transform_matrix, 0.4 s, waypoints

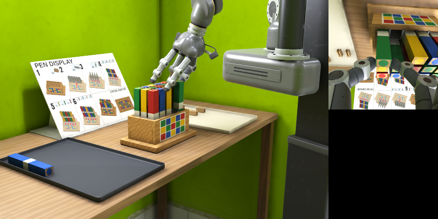R 465 90 206, 33 17 -93, -38 93 4, 24, tips 0 -25 176, 30 106 171, 0 22 178, -30 105 170. Base. Camera -644 863 433, 82 -53 -24, -54 -84 0
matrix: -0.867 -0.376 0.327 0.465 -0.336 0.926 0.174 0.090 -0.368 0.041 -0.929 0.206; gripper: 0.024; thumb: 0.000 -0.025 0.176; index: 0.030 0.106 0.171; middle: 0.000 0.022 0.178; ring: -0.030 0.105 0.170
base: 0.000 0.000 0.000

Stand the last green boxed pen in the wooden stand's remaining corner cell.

matrix: -0.862 -0.378 0.338 0.465 -0.337 0.925 0.173 0.090 -0.379 0.035 -0.925 0.196; gripper: 0.009; thumb: 0.000 -0.021 0.175; middle: 0.000 0.016 0.176; ring: -0.030 0.106 0.170
